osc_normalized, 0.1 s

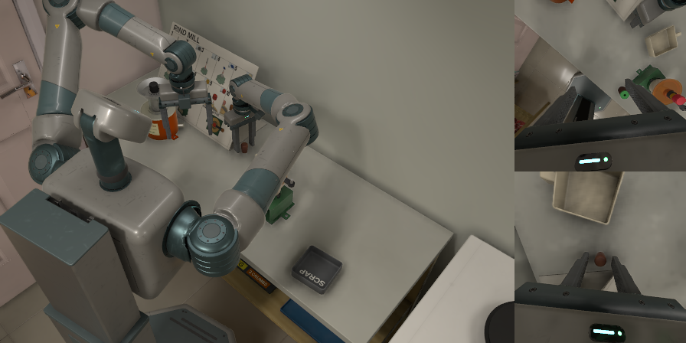R 670 65 30, 0 0 -100, -90 43 0, 52. L 424 98 269, 0 1 -100, 63 -77 0, 111. Base. Camera -386 -627 1217, 59 36 -72, 51 -86 0

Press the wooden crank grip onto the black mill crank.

[0.000, 0.000, 0.000, 0.000, 0.000, 0.000, 0.19, 0.000, 0.000, 0.000, 0.000, 0.000, 0.000, -0.74, 0.000, 0.000, 0.000]
